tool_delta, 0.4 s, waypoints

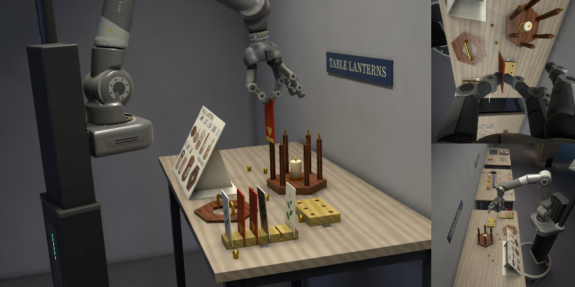R 148 263 1686, 12 99 3, 95 -12 28, 0, tips 0 -12 175, 30 94 176, 0 9 178, -30 95 176. Base. Camera 614, -1 23 97, 100 6 0

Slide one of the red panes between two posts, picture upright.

R585558489500501497500t500510495i500500500m500483492r500500500 B500500500
